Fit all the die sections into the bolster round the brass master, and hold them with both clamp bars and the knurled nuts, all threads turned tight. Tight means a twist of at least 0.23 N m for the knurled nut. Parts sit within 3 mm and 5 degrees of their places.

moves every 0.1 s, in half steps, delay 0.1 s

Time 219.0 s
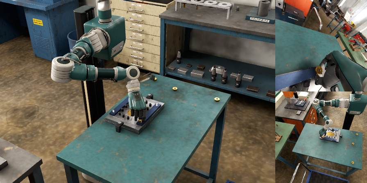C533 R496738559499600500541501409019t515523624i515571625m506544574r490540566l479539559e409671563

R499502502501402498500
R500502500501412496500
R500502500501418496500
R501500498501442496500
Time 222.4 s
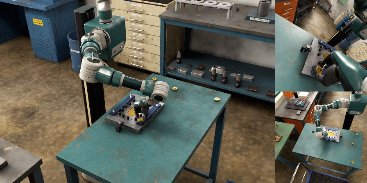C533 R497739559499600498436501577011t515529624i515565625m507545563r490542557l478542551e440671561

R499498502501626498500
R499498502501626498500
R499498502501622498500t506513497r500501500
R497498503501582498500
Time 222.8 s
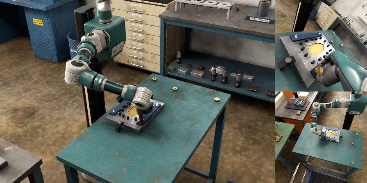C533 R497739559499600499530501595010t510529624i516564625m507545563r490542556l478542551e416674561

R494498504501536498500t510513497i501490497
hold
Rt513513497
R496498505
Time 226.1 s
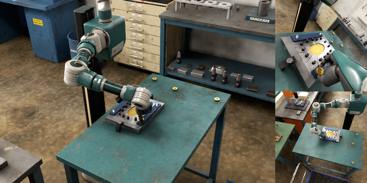C533 R496740559499600499511501599009t508530624i516563625m506544567r491540559l479540554e423674561

R499498502500508500500t516537483m500500497l500501498
Rt517537483m500500497r499501499
hold
hold
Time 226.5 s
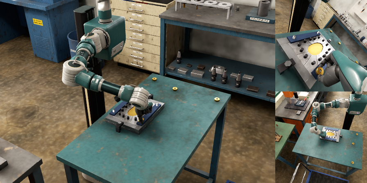C533 R496740559499600499516501599009t507530623i516563625m506544563r490541557l479541551e421674561

Rt518537483m500501499r500502499l500501499
hold
R500498500
hold
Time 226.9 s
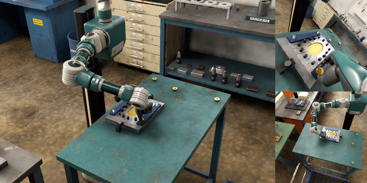C533 R496740559499600499516501599009t509530624i516563625m506545562r490543556l478542551e421674561

Rt518538482i506467484
R497498501
hold
R497498501500508500500
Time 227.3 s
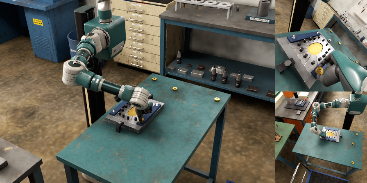C533 R496739559499600499516501599010t511529624i516563625m506545562r490543556l478542551e422674561

R497498503500520500500
R497498503500526500500
hold
hold
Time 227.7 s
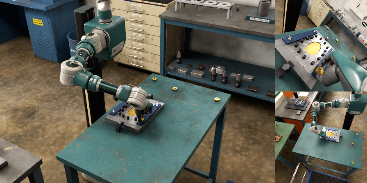C533 R496739559499600500527501596010t512529624i516563625m506545562r490543556l478542551e419674561

hold
Rt510522493i503481493
Rt501502500i500498500
Rt500499500i500501500
Rt500499500i499501500
Rt501499500i500501500
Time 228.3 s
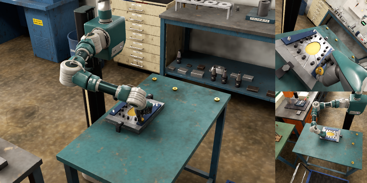C533 R496739559499600500528500596013t511528624i516565626m506545562r490543556l478542551e418674561

Rt501498500i500502500
Rt502491499i500508499m500499504r500499502l500499501
Rt502493500i499508500m500499506r500498506l501498505
Rt502496500i500504500m500500506r500499504l500499504
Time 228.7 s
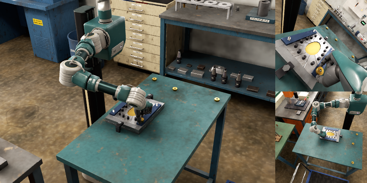C533 R496739559499600500528500596021t513522624i516571625m506544565r490542557l478541551e418674561

Rm500500506r500497504l501499506
Rt501501500i500498500m500500505r500498504
Rm500499504l501499504
Rm500500502l500500502
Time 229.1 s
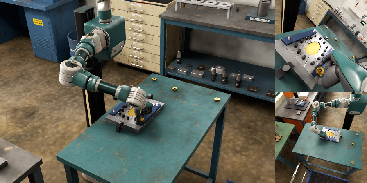C533 R496739559499600500528501596023t515520624i515573626m506544572r490539563l479539558e418674561

Rm500500502r500501502
Rm500500501
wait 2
R502498501t501501500i500498500
R504496501500494500500t501506499i501494499m500500499r500500499l500500499e515490499
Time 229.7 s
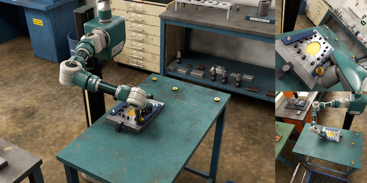C533 R496739559499600500528501596022t515521624i515572626m506544574r490540566l479539559e418674561

R504494501500474500500t500502500i500499500m500500501r500500501l501500500e529490497
R503492503498456499500t500504499i500496499m499500500r499500500
R501498504500446500500t499499500i499502500m500500501r500500501l500500501
R499504504500446500500
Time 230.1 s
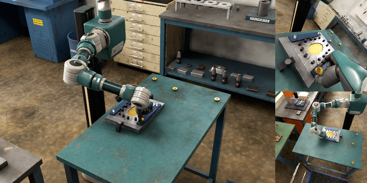C533 R497739559500600499503501600016t515525623i516568625m506543574r490540566l479539560e425673561

R499504504500466500500t500498501
R499502504499486502500
hold
hold
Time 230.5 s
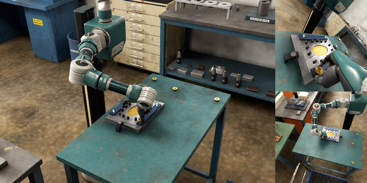C533 R497739559499600499487501599019t515523624i515571625m506544575r490540566l479539560e429673560

Rt500503500i500498500
Rt500506500i500496500
R499498502499500497500
Rt500505500i500496500
Rt500499500i500496500
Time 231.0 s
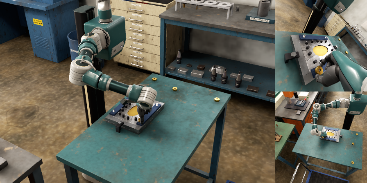C533 R497739559499600499487501599014t515527625i515568625m506544575r490540566l479539560e429673560

R499498504500502500500t500501500i500499500
R499498504500510500500t501515495i502487496m500500498r500500498l500500498
R497498501500520500500t503529489i504475490m500500497r500500497
R497498503500530500500t504537483i506467484m500500497l501500497
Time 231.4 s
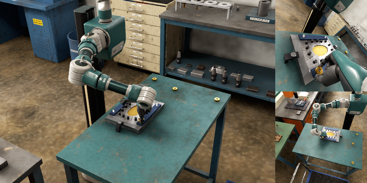C533 R497739559500600499489501599011t515528624i515565625m506544574r490540566l478539560e428673560

R497498503500536500500i506467484m500500497r500500497
R497496503500538500500i506467484m500500497r500500497l501501497
R498496506500538500500t508535484m500500497r500500497
R499496504500536500500m500500497r500500497l500500498
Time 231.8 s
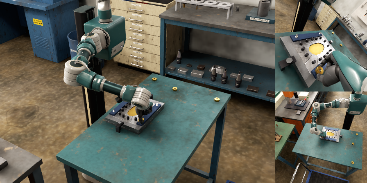C533 R496740559499600499513501599008t511531623i516564625m506544570r490540562l479540556e422674561

R499496504498530499500t511535484m500500497r500500497l500500498
R499498504498518499500
Rt514535484m500500497r500501498l500501498
hold
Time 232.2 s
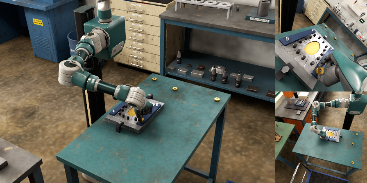C533 R496740559499600499533501594008t508531623i517564625m506544566r491540559l479540553e417674561

Rt516536483i504469485m500501497r499501498l500501498
R499496502500504500500
R499496504500516500500
R499498504500524500500t517536483r500502499
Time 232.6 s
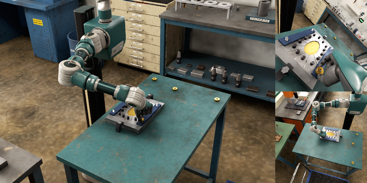C533 R496740559499600499534501594008t508531623i517564625m507545563r490541556l478541551e417674561

R499496504500520500500
Rt519536483
hold
hold
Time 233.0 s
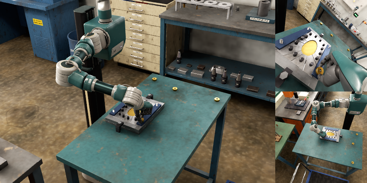C533 R496739559499600500544501590008t508531623i518563625m507545563r490543556l478541551e414675562

Rt520537482i504469485
hold
R499496504t521537482
hold
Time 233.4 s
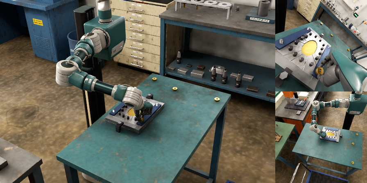C533 R496739559499600500544501590009t509530624i516564624m507545563r490543556l478541551e414675562

Rt521538481i505470486
hold
hold
Rt511520494i502484495
Rt499500500i499500500
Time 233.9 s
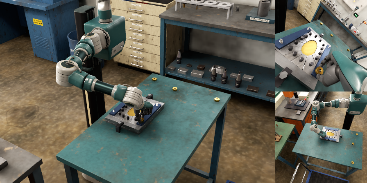C533 R496739559499600500544501590010t512530624i517564625m507545563r490543556l478541551e414675562

Rt499499500i499501500
Rt500499500i499501500
Rt501499500i500501500
Rt501498500i500502500
Rt503492500i500508500m500499504r500499504l500500502
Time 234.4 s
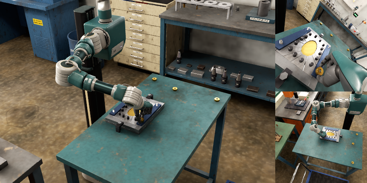C533 R496739559499600500545501590014t510527624i516566625m507545563r490543556l478541551e413675562

Rt504493500i499508500m500498507l500499503
Rt503496500i499505500m500499508r500498507l501498506
Rt502500500i499500500m500500506
Ri500498500m500501504r500500503l500500503
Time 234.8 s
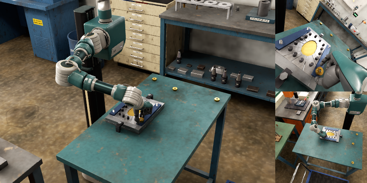C533 R496739559499600500545501589024t514520624i515574625m507543569r490541560l478540554e413675562

Rt501501500m500500503r500500502l500500502
Rr500500502l500500502
hold
Rr500500502
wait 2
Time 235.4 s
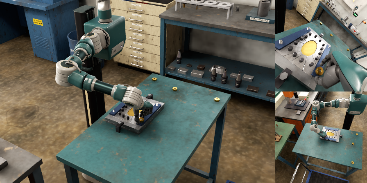C533 R496739559499600500545501589022t515521624i515572625m507543574r490541566l479539559e413675562

hold
hold
R499500504
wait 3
R502498501498488499500t500502500i500499500
R504496499498472499500t501509499i501492499m500500499r500500498l500500499
R506498502500440500500t500502500i500499500m500501500r500499500l500500501e562490493
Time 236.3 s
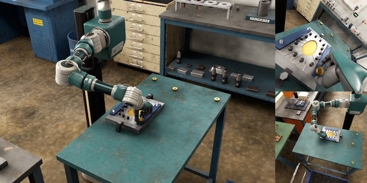C533 R496739559499600499542501591021t515521624i515572625m507543574r490541566l479539559e414675562

R503500503500420500500t501509498i501492498m500500499r500500498l500500499
R501500503500438500500t500497501i499503501m500500501r500500501l501500501
hold
Rt499495501
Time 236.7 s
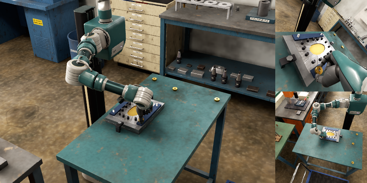C533 R497739559500600499500501600013t516527624i516567624m507543573r490540565l479539559e426673560

R497498503500500500500
Rt500505500i500496500
Rt500507500i500494500
R499498504t500507500i500494500
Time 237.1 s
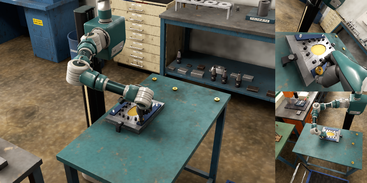C533 R497739559500600499498501600018t515524625i515570626m507543574r490540566l479539560e426673560

Rt500503500i501493500
Rt500507498i501492498
Rt502522492i503479492m500500497r500500497l500500498
Rt504535485i506468485
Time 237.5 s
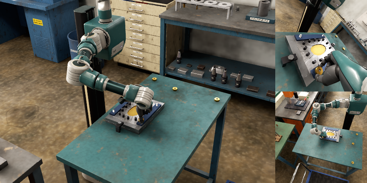C533 R497739559500600499498501600011t515528625i515565626m507543574r490540566l479539560e426673560

R499498502500510500500t505538482i507465482m500500497r500500497l500500497
R497498503500520500500m500500497r500500497
R497496503500530500500t504537483m500500497r500500497l501500498
R497496503500536500500i507465482m500500497r500500497l501501498
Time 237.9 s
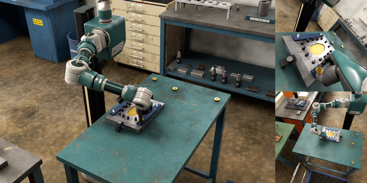C533 R497739559500600499507501600009t514530624i515564625m507543570r490540562l479539556e425673561

R497498503498538499500m500500497r500500497l500501498
R499498504498538499500
R499496504500536500500t511537483m500500497r500501497l500500498
R499496504500530500500
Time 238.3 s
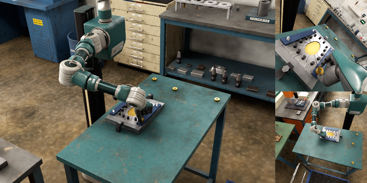C533 R496740559499600499533501594008t508530624i516563625m507544567r490540559l479540554e417674561

R499496502500518500500t515537483i506466483m500500497l500501498
R499496502498508499500
Rt517537483m500501498r499501499l500501499
hold
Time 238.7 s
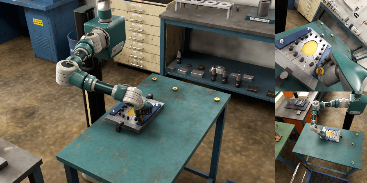C533 R496740559499600499543501590008t507531623i517563625m507544563r491541557l478541552e414674562

R499496502501502498500t518537482r499501499l500500499
R499496504500514500500
R496496505500526500500
R496496505498522499500t519537482r500501500
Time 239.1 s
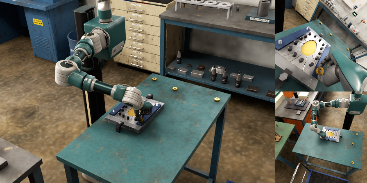C533 R496740559499600500548501588008t507531623i517563625m507545563r490542556l478542551e413675562

hold
Rt521538482
Rt522538481
R499498504500504500500
R499498504500516500500t523538481
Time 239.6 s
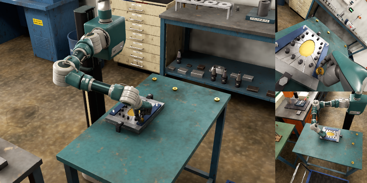C533 R496739559500600499554501584008t507531623i517563625m507545563r490543556l478541551e410675563

R499498504500526500500
R499496504500522500500
hold
hold
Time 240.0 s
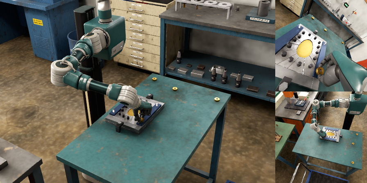C533 R496739559500600500563500577008t507530623i518563625m507545563r490543556l478541551e407675563

R501498504498516499500
R501498504498528499500
R499496504500522500500
R499498502500510500500
